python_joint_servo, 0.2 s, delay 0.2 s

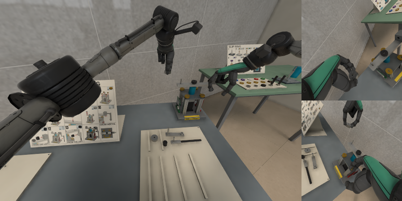R joints 118 50 -95 68 120 -70 -25, 640 -248 974, -13 13 -98, 73 69 -1, 38, tips 15 20 124, 24 73 126, 6 73 125, -9 40 66, -22 39 59. L joints 114 1 -69 45 60 -82 36, 709 -19 1044, 0 -1 -100, -100 10 -1, 25, tips 14 -26 124, 24 -65 125, 6 -66 125, -10 -43 56, -22 -42 51. Torso joints 154. Base. Head 6 21. Camera 202 12 1210, 82 10 -57, 10 -99 -2
right.servo_j([2.060, 0.880, -1.652, 1.188, 2.103, -1.219, -0.429])
right.gripper.move(0.038)
right.move_thumb(0.015, 0.020, 0.124)
right.move_index(0.024, 0.073, 0.126)
right.move_middle(0.006, 0.073, 0.125)
right.move_ring(-0.009, 0.040, 0.066)
right.move_little(-0.022, 0.039, 0.059)
left.servo_j([1.987, 0.017, -1.205, 0.786, 1.040, -1.423, 0.630])
left.gripper.move(0.025)
left.move_thumb(0.014, -0.026, 0.124)
left.move_index(0.024, -0.065, 0.125)
left.move_middle(0.006, -0.066, 0.125)
left.move_ring(-0.010, -0.043, 0.056)
left.move_little(-0.022, -0.042, 0.051)
torso.move(0.154)
base.move(0.000, 0.000, 0.000)
head.move(0.107, 0.362)

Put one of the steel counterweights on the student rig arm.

right.servo_j([2.068, 0.879, -1.654, 1.203, 2.095, -1.216, -0.412])
right.move_thumb(0.016, 0.020, 0.124)
right.move_index(0.023, 0.074, 0.126)
right.move_ring(-0.009, 0.041, 0.066)
right.move_little(-0.021, 0.039, 0.059)
left.servo_j([1.982, 0.042, -1.202, 0.820, 1.042, -1.428, 0.639])
left.gripper.move(0.010)
left.move_thumb(0.016, -0.045, 0.118)
left.move_index(0.023, -0.056, 0.123)
left.move_middle(0.006, -0.056, 0.121)
left.move_ring(-0.010, -0.043, 0.055)
left.move_little(-0.021, -0.042, 0.051)
base.move(0.011, -0.060, 0.000)
